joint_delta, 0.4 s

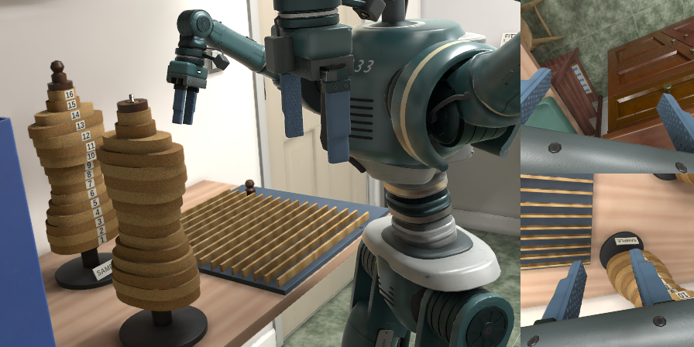R joints 138 107 -109 124 97 -103 58, 311 -431 340, 27 14 -95, 56 78 27, 46. L joints -2 120 32 114 -50 100 -143, 316 327 468, 0 0 -100, 0 100 0, 110. Torso joints 489. Base. Camera 582 963 654, -29 -91 -31, -94 32 -8

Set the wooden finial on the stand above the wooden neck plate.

R354637573461440534162500 L499499499502498498501500 T502 B500500500
